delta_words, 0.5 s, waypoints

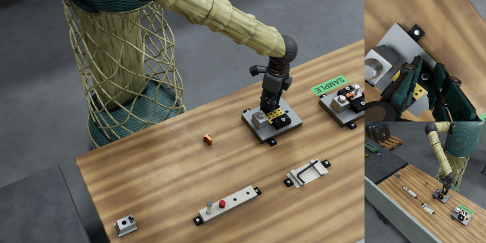R 295 1056 899, 1 100 0, 56 0 83, 22. Base. Camera 1123, 0 79 61, 100 0 0

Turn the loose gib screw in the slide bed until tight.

R right 0 tipnear 1 ccw 61 B500500500
